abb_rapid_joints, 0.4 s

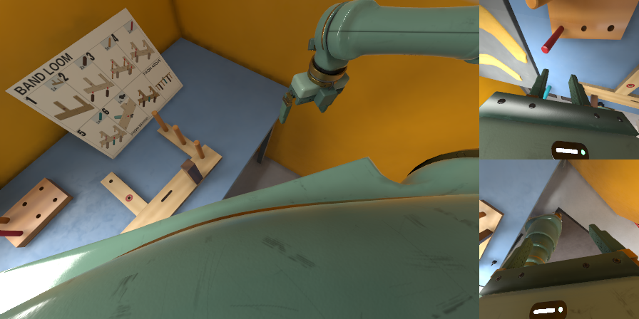R joints 83 68 -90 131 112 -102 95, 349 -258 232, -2 0 -100, 1 -100 0, 110. L joints 32 74 -35 83 128 -140 81, 316 578 175, -46 5 -89, 35 -91 -23, 40. Torso joints 414. Base. Camera 111 4 629, 37 -13 -92, -30 -95 2
T_ROB_R: MoveAbsJ [82.5,67.7,-89.8,130.7,112.3,-102.0,94.5], vmax, fine, tool0;
T_ROB_R: g_MoveTo 110.0;
T_ROB_L: MoveAbsJ [32.0,73.8,-35.4,83.5,128.3,-140.2,80.9], vmax, fine, tool0;
T_ROB_L: g_MoveTo 40.4;
Set_torso [413.7];
Set_base [0.0,0.0,0.0];

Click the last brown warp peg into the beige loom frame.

T_ROB_L: MoveAbsJ [21.2,74.5,-16.5,70.9,109.2,-111.2,59.6], vmax, fine, tool0;
